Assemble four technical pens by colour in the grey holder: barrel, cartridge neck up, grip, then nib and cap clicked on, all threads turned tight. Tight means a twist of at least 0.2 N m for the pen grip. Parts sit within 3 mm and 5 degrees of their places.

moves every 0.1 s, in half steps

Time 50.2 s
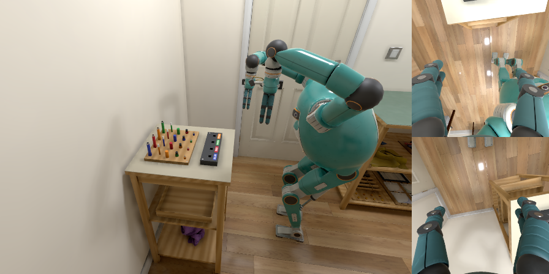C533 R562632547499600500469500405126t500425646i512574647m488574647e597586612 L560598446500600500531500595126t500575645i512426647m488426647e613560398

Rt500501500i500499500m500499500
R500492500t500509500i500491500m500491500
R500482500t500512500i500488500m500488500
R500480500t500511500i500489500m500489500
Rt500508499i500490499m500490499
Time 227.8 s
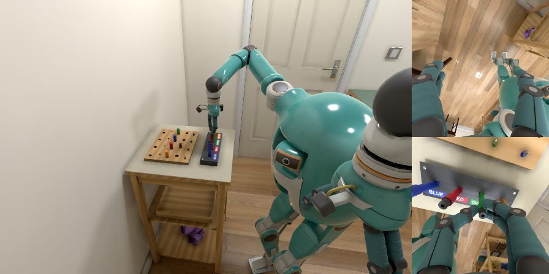C533 R508640480500600500495500600006t500489645i512511646m488512646e555563535 L549579298500600500475500597126t500575645i512426647m488426647e619542283

R496500498500614500500
R496500500500614500500
R496500502500614500500
R496500502500614500500
R496502504500614500500
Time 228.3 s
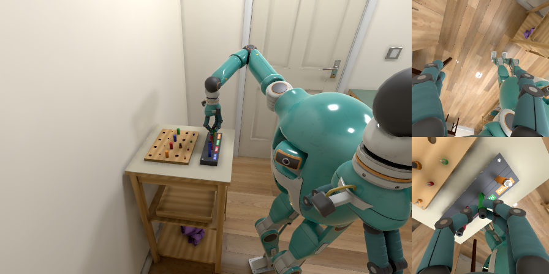C533 R507640480500600499584500554006t500489645i512511646m488512646e554563535 L549579298500600500475500597126t500575645i512426647m488426647e619542283

R498500504500614502500
R500500504500614500500
R500500504500614500500
R498502504500614500500e504504502
R500502502500614500500
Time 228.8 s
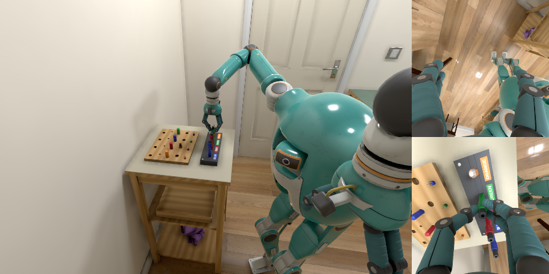C533 R506640481499600499588500453006t500489645i512511646m488512646e556562535 L549579298500600500475500597126t500575645i512426647m488426647e619542283

R502500502500614500500
R502500504500612500500
R502502504500614500500
R504502502500614500500
R504500500500614500500
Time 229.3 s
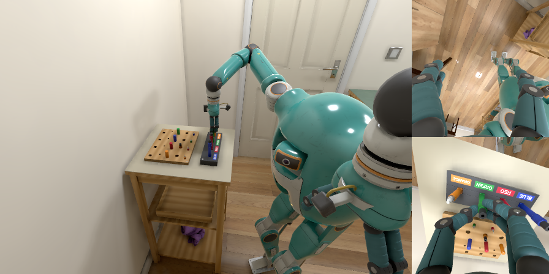C533 R507640482499600499504499400006t500489645i512511646m488512646e557562535 L549579298500600500475500597126t500575645i512426647m488426647e619543283

R504500500500606500500e502504502
R502500500500568500500
hold
R500502502500504500500
hold
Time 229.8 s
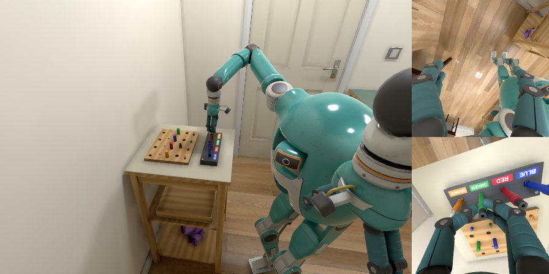C533 R508640482499600500464499407006t500489645i512511646m488512646e557562535 L549579298500600500475500597126t500575645i512426647m488426647e619543283

Rt500505498i500496498m500494498
R500500500500496500500t500502499i500498499m500498499
R500500500500494500500t500499500i500501500m500501500
R500500500500490500500t500498500i500502500m500502500
R500500500500482500500t500497500i500503500m500503500
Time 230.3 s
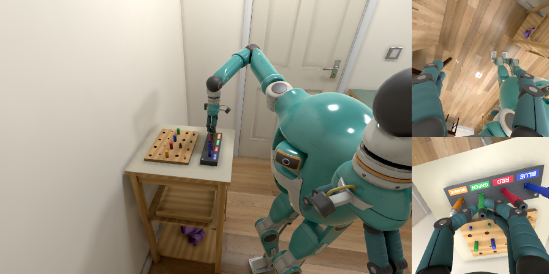C533 R508640482499600500469499405010t500487645i512513646m488514646e557562535 L549579298500600500475500597126t500575645i512426647m488426647e619543283

R498500500500448500500t500496500i500504500m500504500
R496500500500410500500i500504500m500504500
R494500498500392500500t500497500m500502500
R496500498500388500500t500498500
R496500498500388500500
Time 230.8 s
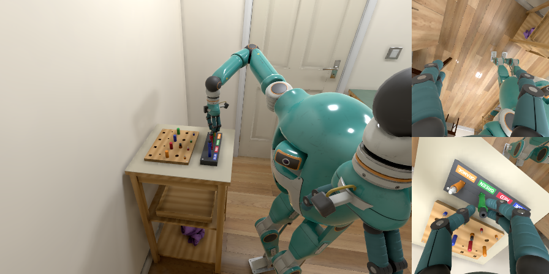C533 R507640482499600499552500415018t500482645i512517646m488518646e556562535 L549579298500600500475500597126t500575645i512426647m488426647e619543283

R498500496500388500500t500499500
R498500496500388500500
R500500496500388500500
R500500496500388500500
R502500496500388500500
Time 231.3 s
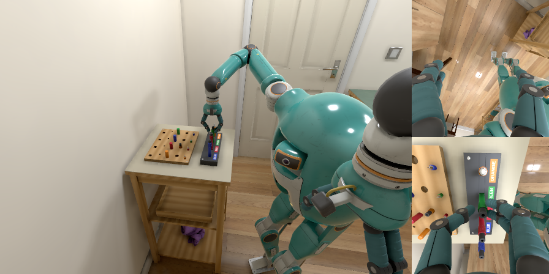C533 R506640481500600499600500501019t500482646i512517646m488518646e555562535 L549579298500600500475500597126t500575645i512426647m488426647e619543283

R502500496500388502500
R502500496500388502500e498506502
R502500498500388500500
R502500498500388500500
R506502500500388500500
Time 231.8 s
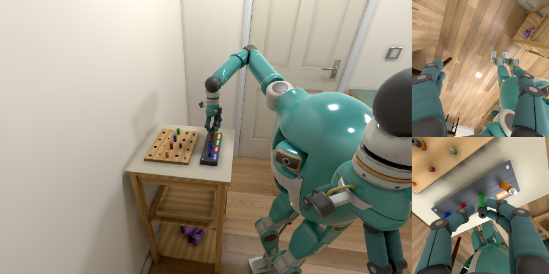C533 R507640480500600499550501586019t500482646i512517646m488518646e554563535 L549579298500600500475500597126t500575645i512426647m488426647e619542283

R504500500500388500500
R504498500500388498500
R502500500502388494500
R500502500507392480500
R498502500515394469500
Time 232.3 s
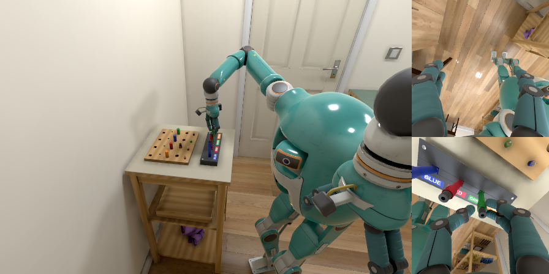C533 R508640480509599506453499588019t500482646i512517646m488518646e550564534 L549579298500600500475500597126t500575645i512426647m488426647e619542283

R498502496524398467500
R500502496529396471500e410528460
R502502496535396478500
R504502496537402486500
R502502496528430493500e451512470
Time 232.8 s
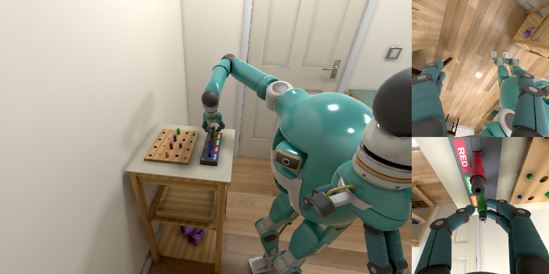C533 R508640481506589545401499515019t500482646i512517646m488518646e528571525 L549579298500600500475500597126t500575645i512426647m488426647e619542283

R502502498516462497500
R502500500506484498500
R502502500502494498500
hold
R500500500500498500500
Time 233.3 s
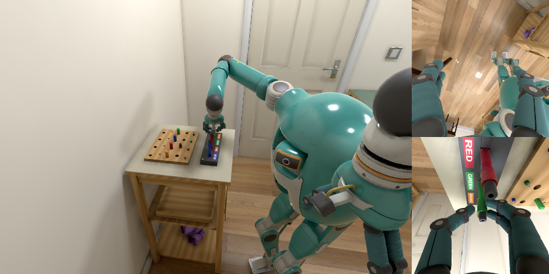C533 R508640481501587550400499503019t500482646i512517646m488518646e525572522 L549579298500600500475500597126t500575645i512426647m488426647e619542283

hold
R500500500
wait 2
R498500500500502500500t500505500i500496500m500495500
R498500500500506500500
R498500500502512500500t500505500i500496500
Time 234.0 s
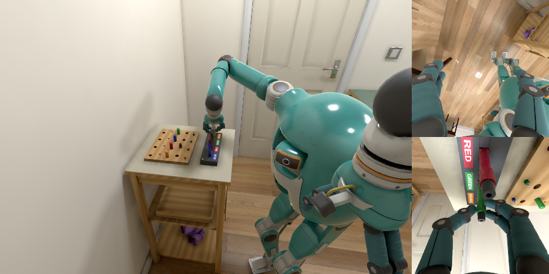C533 R508640481502587550400499505012t500485646i512515647m488514647e525572522 L549579298500600500475500597126t500575645i512426647m488426647e619542283

R498500500502520500500t500505500i500495500m500495500
R498502500500536500500t500500499i500501500m500495500
R496502500500552500500t500501500i500499500m500499500
R496502502500578500500t500515493i500489495m500490495
R494502502500600500500t500529484i500478490m500480490
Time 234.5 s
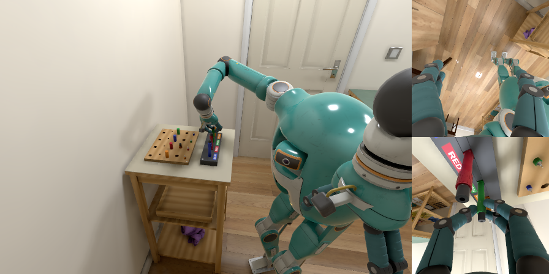C533 R508641480526587543415499553007t500488645i512513646m488511646e523573521 L549579298500600500475500597126t500575645i512426647m488426647e619542283

R494502502500608502500t500537474i500471484m500472483
R494500504500610500500t500535476m500472484e525490519
R496500506500610500500
R498500506500610500500t500533478i500470484
R500500508500608500500
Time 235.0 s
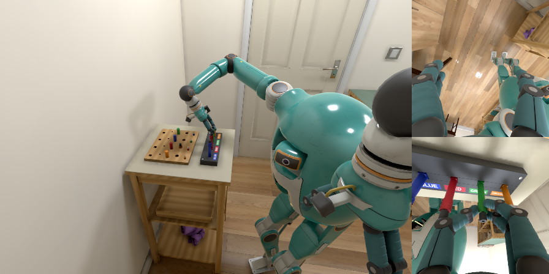C533 R507641480550587499502500600005t500490644i512513646m488510646e531571527 L549579298500600500475500597126t500575645i512426647m488426647e619543283

R500500508500608500500
R502500508500610500500
R504500506498610500500t500528483i500474487m500477488
R504500506498608500500t500523487i500478490m500482491
R504500506498608500500
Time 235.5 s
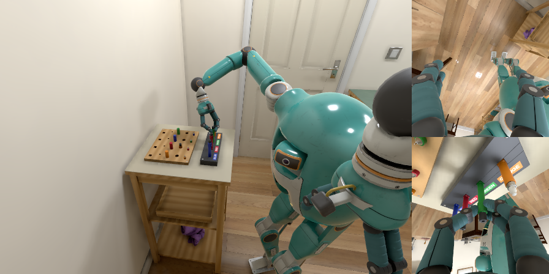C533 R507641481525587457586500551005t500490644i512513646m488510646e552565535 L549579298500600500475500597126t500575645i512426647m488426647e619543283

R504500504498592500500e586474512
R504500502498574500500t500526485i500477489m500480489
R502500502500560500500t500529482i500475488m500478488
R502500504500550500500t500532479i500472486m500475486
R502500502498540500500t500534477i500471485m500474485
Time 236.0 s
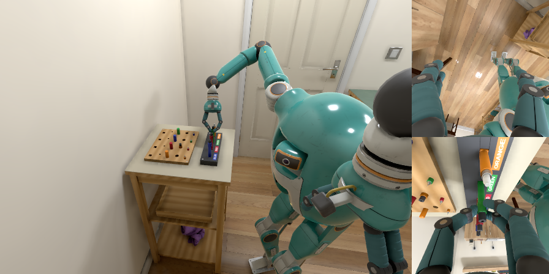C533 R507641481497586450600500493005t500489645i512513645m488510646e570558536 L549579298500600500475500597126t500575645i512426647m488426647e619542283

R502500502498530500500
R500498502500518500500
hold
hold
R500500502498502502500
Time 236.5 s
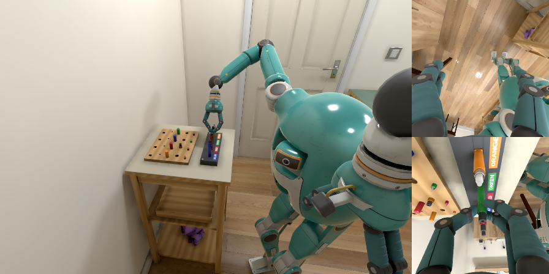C533 R507641481492587451599499483005t500489645i512513645m488510646e573557535 L549579298500600500475500597126t500575645i512426647m488426647e619542283

R500500502498508502500
R500500502498522502500
R502500502498532502500
R502498502498534502500
R500498500498528500500e522492495
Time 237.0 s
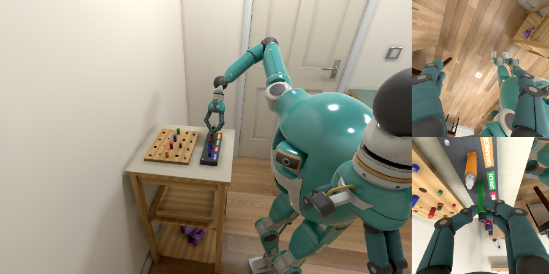C533 R507641482482586453593500463005t500489645i512512645m488511646e577554534 L549579298500600500475500597126t500575645i512426647m488426647e619542283

hold
R498498498498506502500
Rm500472483
hold
hold
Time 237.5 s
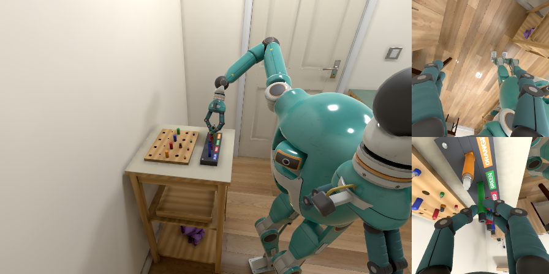C533 R507641482480586454591499460005t500489645i512512645m488511646e579554534 L549579298500600500475500597126t500575645i512426647m488426647e619543283

R498500500t500518491i500485494m500485493
R498502500t500499500i500499500m500499500
Rt500498500i500501500m500501500
Rt500498500i500503500m500502500
Rt500497499i500505500m500502499
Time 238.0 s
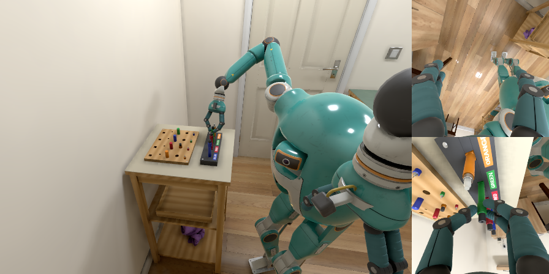C533 R507641482479586453591500459011t500486645i512513645m488515647e579554534 L549579298500600500475500597126t500575645i512426647m488426647e619543283

R500500498t500492500i500510501m500508500
R500486498t500487500i500515501m500513499
R500470500t500490501i500509501m500510500
R496448500502494502500m500505500
R490434498502484504500
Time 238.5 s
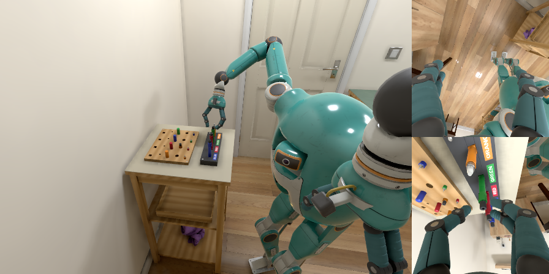C533 R506633482480586453592501462034t500474645i512526646m488525646e582553533 L549579298500600500475500597126t500575645i512426647m488426647e619543283

R468444493505458512500
R443470487509432518500
R423500480515414521500
R415522478519406523500
R415532476525404523500
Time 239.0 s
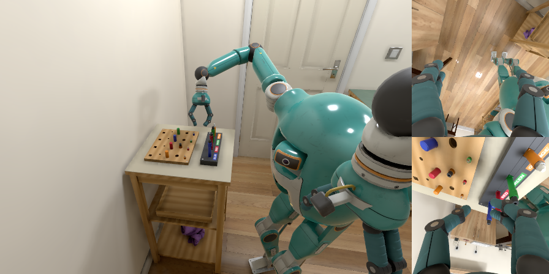C533 R489630478497590456593518531035t500474646i512526647m488525647e561561536 L549579298500600500475500597126t500575645i512426647m488426647e619543283

R417534476531404523500
R419538476537406522500e374544460
R423544476541410522500e384538449
R435554479547412520500
R453566484547422516500
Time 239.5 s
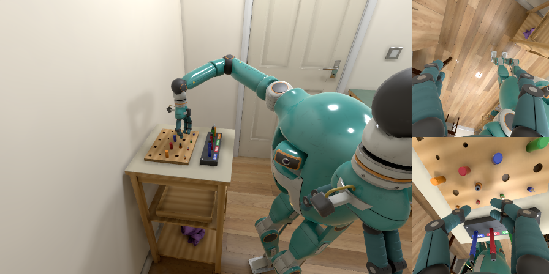C533 R470642473502600494533505594035t500474646i512526647m488525647e528572525 L549579298500600500475500597126t500575645i512426647m488426647e619542283

R472556489531448513500
R490546496516476507500
R500528500
R500512500
hold
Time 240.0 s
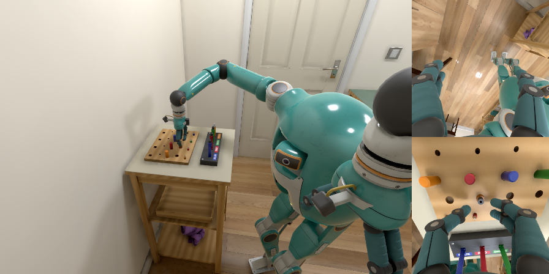C533 R467651472498600505516495599035t500474646i512526647m488525647e521577520 L549579298500600500475500597126t500575645i512426647m488426647e619542283

hold
hold
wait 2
R500508500t500505500i500495500m500495500
R500516500500498502500
R500522502t500505500i500495500m500495500
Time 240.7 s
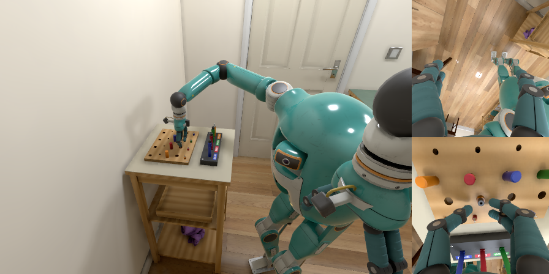C533 R467653472497600505516495599027t500478646i512522647m488522647e521578520 L549579298500600500475500597126t500575645i512426647m488426647e619542283

R500524502500500500500t500505500i500495500m500495500
R500518500t500505500i500495500m500495500
R500510500t500505500i500495500m500495500
Rt500505500i500495500m500495500
Rt500505500i500495500m500495500
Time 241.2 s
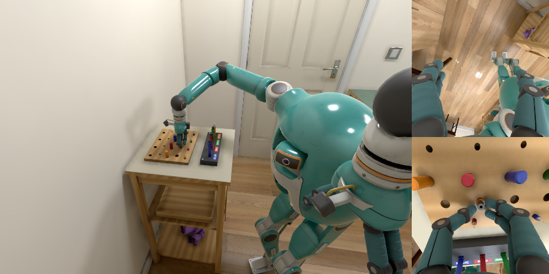C533 R467656472497600505516495599013t500485646i512515647m488515647e520579520 L549579298500600500475500597126t500575645i512426647m488426647e619542283

Rt500505500i500495500m500495500
Rt500505500i500495500m500495500
Rt500505500i500495500m500495500
Rt500500499i500500499m500495500
Rt500499499i500500499m500495500
